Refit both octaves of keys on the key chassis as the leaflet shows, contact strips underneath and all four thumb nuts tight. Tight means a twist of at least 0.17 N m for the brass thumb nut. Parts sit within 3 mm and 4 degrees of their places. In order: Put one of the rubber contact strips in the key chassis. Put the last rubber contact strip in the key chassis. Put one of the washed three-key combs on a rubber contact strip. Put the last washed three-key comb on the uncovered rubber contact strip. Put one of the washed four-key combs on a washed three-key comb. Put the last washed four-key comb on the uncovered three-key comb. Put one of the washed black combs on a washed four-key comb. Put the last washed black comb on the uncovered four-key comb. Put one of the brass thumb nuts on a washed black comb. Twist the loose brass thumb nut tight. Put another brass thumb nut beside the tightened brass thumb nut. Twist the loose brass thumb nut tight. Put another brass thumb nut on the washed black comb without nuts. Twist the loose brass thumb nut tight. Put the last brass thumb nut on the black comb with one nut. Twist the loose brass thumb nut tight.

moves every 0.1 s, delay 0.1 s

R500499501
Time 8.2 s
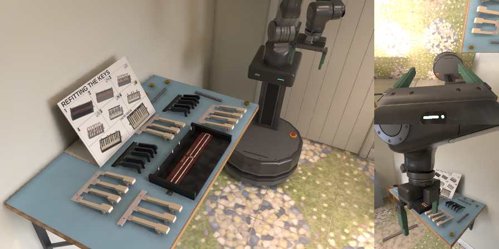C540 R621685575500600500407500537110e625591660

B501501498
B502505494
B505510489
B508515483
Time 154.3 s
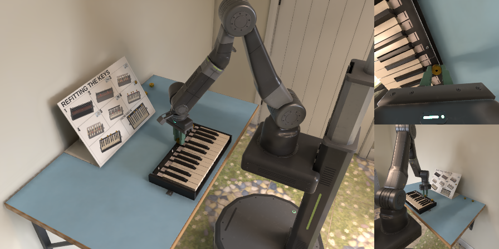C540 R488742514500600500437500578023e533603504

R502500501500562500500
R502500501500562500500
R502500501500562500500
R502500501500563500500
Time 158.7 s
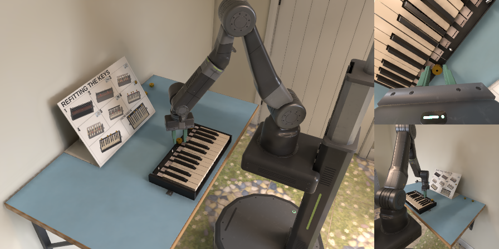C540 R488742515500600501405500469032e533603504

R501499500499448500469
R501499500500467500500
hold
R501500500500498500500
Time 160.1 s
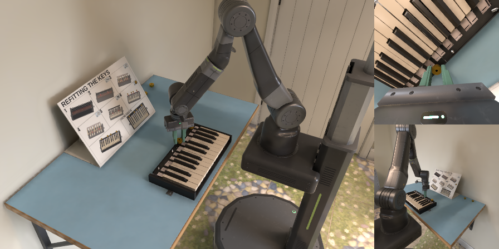C540 R488742514500600500403500477023e533603504

R502500501500561500500
R502500501500562499500
R502500501500562499500
R501500501500561500500
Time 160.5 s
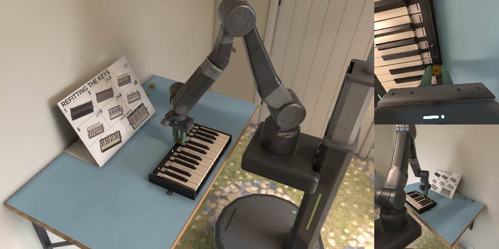C540 R488742514500600500422500562023e533603504

R501500501500561500500
R501500501500561500500
R501500501500561500500
R501500501500561500500
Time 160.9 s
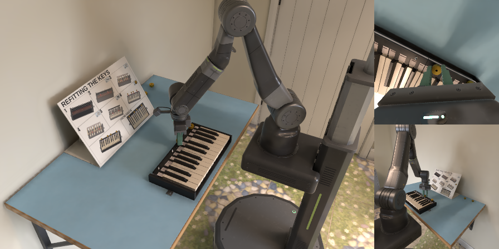C540 R488742514500600500500500600023e533603504

R501500501500561500500
R501500502500561500500
R501500502500561500500
R501500502500561500500
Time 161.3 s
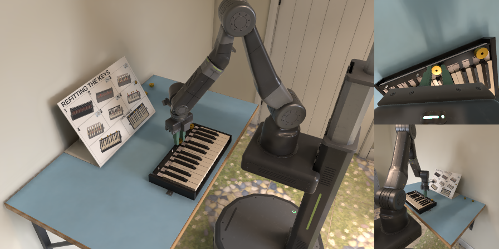C540 R488742514500600500578500562023e533603504

R501500502500561500500
R502500502500561500500
R502500502500561500500
R502500502500561500500
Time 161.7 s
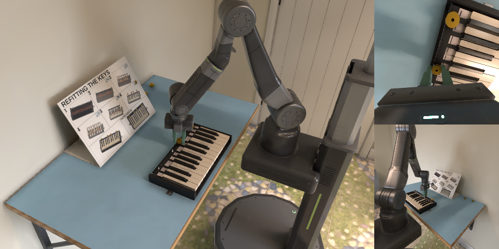C540 R488742514499600500597500478023e533603504

R502500502500562499500
R502500502500558499515
R502500502500536500509
R502500502500513500500
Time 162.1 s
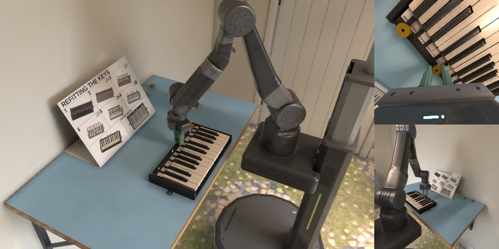C540 R488743514500600500545500410023e533603504

hold
hold
hold
R501499500500496500500
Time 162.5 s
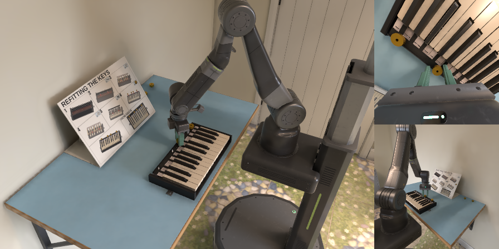C540 R488743515500600500534500406032e533603504

R501499500500476500500
R501500500500454500500
R501500500500443500500
R501499500500441500500
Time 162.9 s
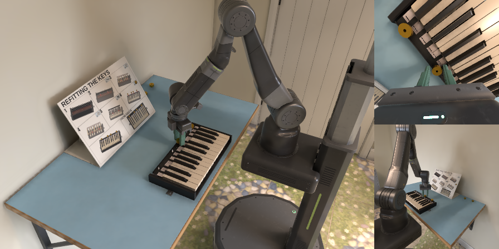C540 R488743515500600500564500423032e533603504

R501499500500441500500
R501499500500441500500
R501500500500441500500
R501500501500442500500
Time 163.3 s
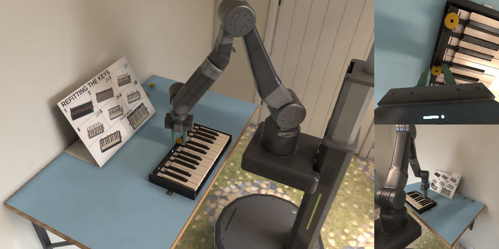C540 R488743514500600500600500499032e533603504

R501500501500442500500
R501499500499441500500
R501499500500441500500
R501499500500441500500
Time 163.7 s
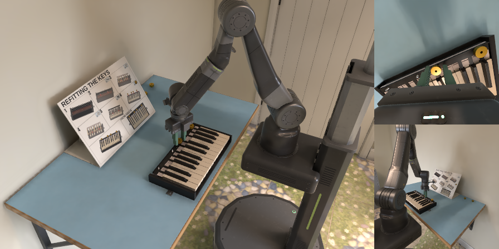C540 R488743514500600500566500575032e533603504

R501499500500441500500
R501500501500441500500
R501500501500441500500
R501499500500441500500
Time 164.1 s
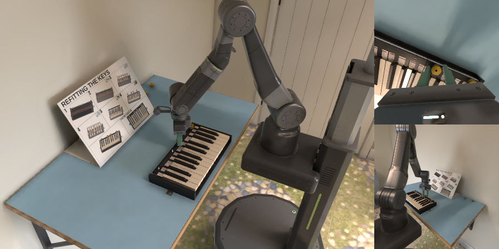C540 R488743515500600500485500599032e533603504

R501499500500441500500
R501499500500441500500
R501500500500441500500
R500500500500441500500
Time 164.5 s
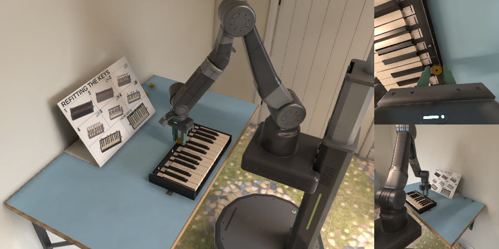C540 R488743515500600500415500552032e533603504

R501500501500441500500
R501499501500445500468
R501499500500466500500
R501499500500487500500
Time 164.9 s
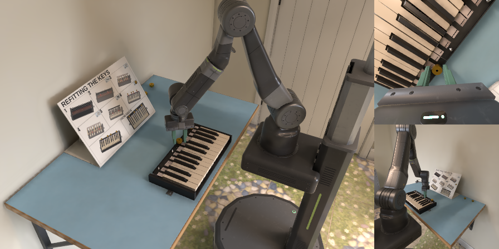C540 R488743515500600500405500470032e533604504

hold
hold
hold
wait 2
R502499501500523500500
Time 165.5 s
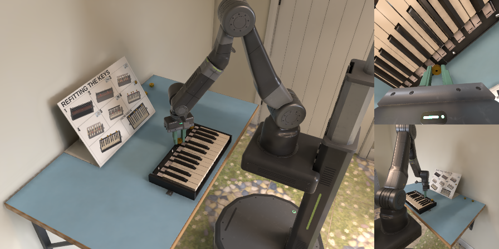C540 R488743514500600500409500459023e533604504

R502500501500546500500
R502500501500556500500
R502500501500557500500
R502500501500557500500
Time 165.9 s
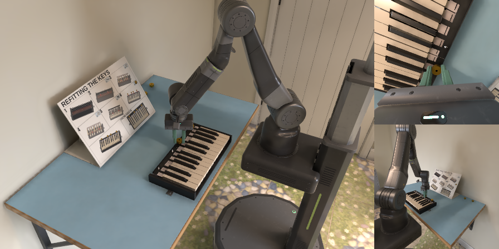C540 R488743514500600500401500510023e532604504

R502500501500556500500
R502500501500556500500
R501500501500557500500
R501500501500557500500
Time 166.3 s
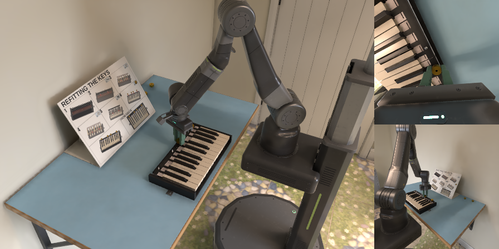C540 R488743514500600500439500580023e533604504

R501500501501557500500
R501500501501556500500
R501500501500554500500
R501500501500543500500
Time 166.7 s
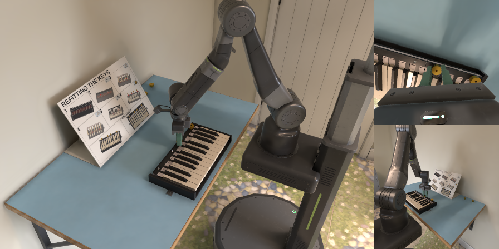C540 R488743514500600500517500598023e533604504

R501500502500531500500
R501500502500521500500
R501500502500515500500
R501500502500511500500
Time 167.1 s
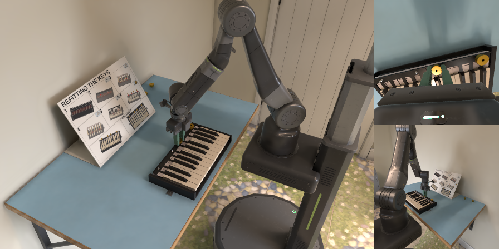C540 R488743514500600499562501579023e533604504

R501500502500508500500
hold
hold
R501500502501508500500
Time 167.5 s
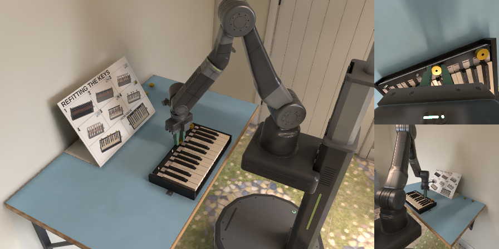C540 R488743514500600499570501572023e533604504

R501500502501515500500
R501500502500515500500
R502500502500512500500
R502500502500509500500
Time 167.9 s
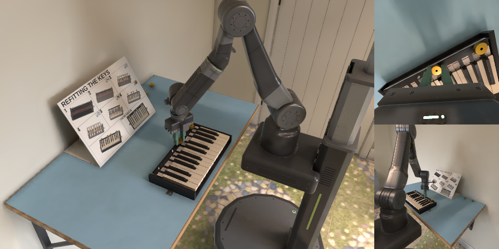C540 R488743514500600500579500561023e533604504

R502500502500507500500
hold
hold
R502500502501509500500
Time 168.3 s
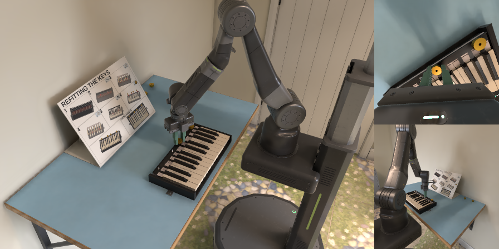C540 R488743514500600499584501554023e533603504

R502500502501515500500
R502500501500515500500
R502500501500512499500
R502500501500509499500
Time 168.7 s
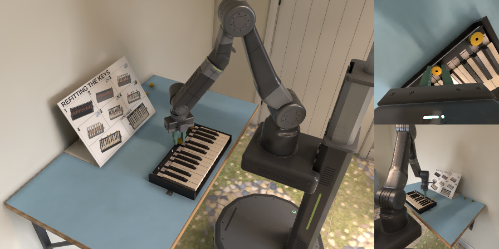C540 R488743514499600500591501541024e533603504

R502500501500506500500
R502500501500504500500
hold
hold
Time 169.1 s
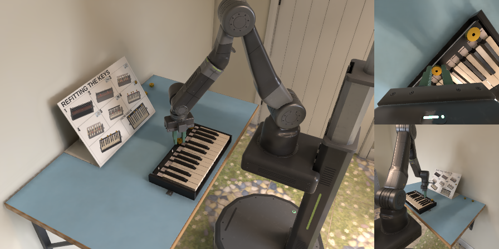C540 R488743514500600500595500533024e532604504

R502499501500500500514
R502499501500500500507
hold
hold
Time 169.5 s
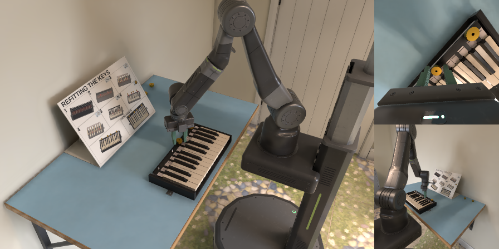C540 R488743515500600500595500532037e533604504

hold
hold
R501492500
R500483502
R497475512500498500500
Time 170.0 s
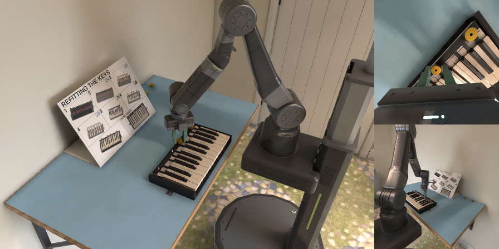C540 R488741515500600500595500532031e534603504

R493473524500496500514
R488480539500493500500
R484489550500491500500
R481496557500490500500
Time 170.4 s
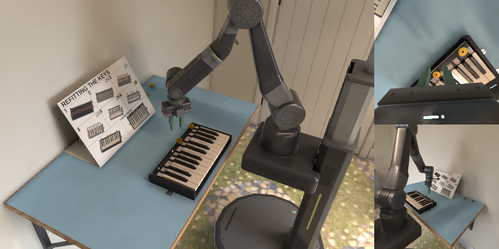C540 R484731527500600499592500539031e539600510

R481499559500489500500
R481500559501489500500
R481500558501489500500
R481500558501490500500
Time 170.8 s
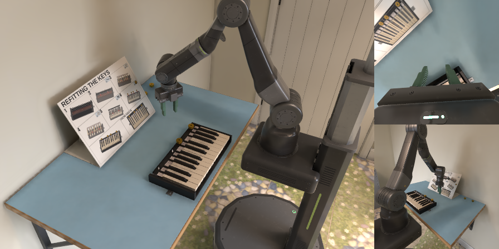C540 R476731552500600499585500553045e533604522

R482500558501490501500
R482499558501489501500
R482499557500489500500
R481500557500490500500
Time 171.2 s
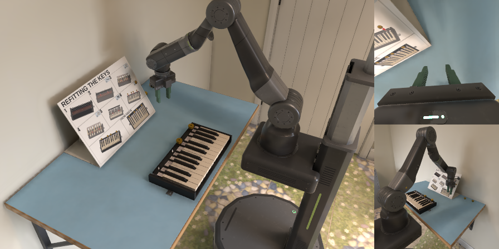C540 R467731577500600500575500566045e526611535

R481500558501490500500
R481499558501489501500
R481499557501489501500
R482500557500490500500
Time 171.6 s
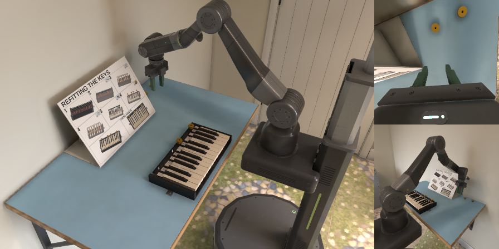C540 R459731602500600499564500577045e519622548

R482500557500490500500
R481504556501490501500
R482509552501490501500
R487518541501492500500
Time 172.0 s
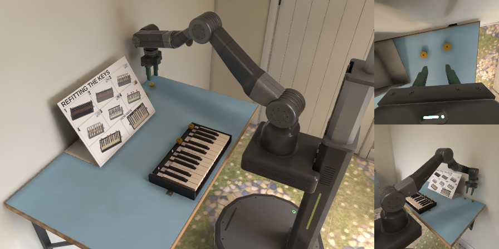C540 R451732626500600500551500586045e513638562

R491525529501495500500
R495524514
R498520504500499501500
R500510500
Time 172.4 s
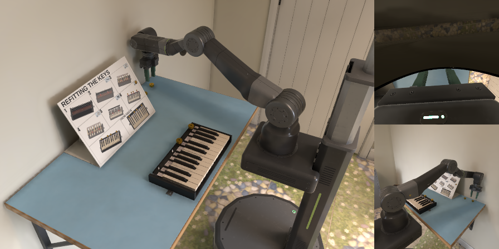C540 R447742637501600500545500589045e508657571

hold
hold
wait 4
R500499498
hold
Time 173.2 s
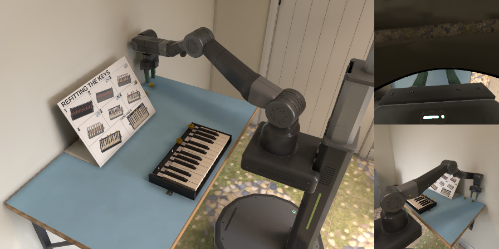C540 R447744637500600500545500589045e508658572

hold
hold
R502503499
R503508499501500500500
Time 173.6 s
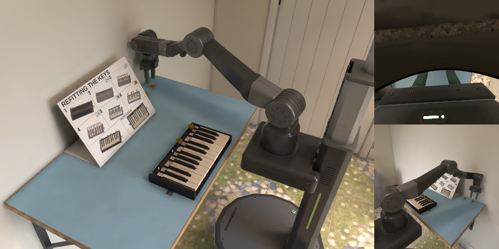C540 R447744636500600500545500589045e508658572

R504513499
R503516499
R502515499
R500511499
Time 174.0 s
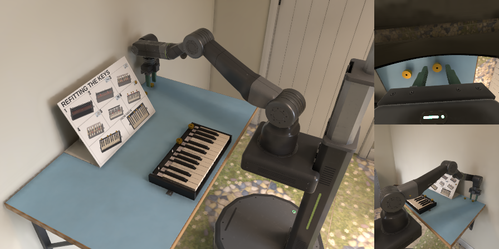C540 R448750636500600500545500589045e507659572

R500504499
hold
R501499499500500500460
R501499499500500500460
R501499499500500500460
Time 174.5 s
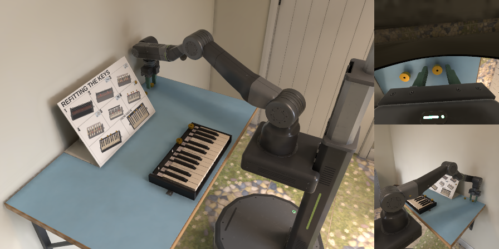C540 R448752636500600500545500589045e507661572

hold
R501499499500500500460
R500499499500500500477
hold
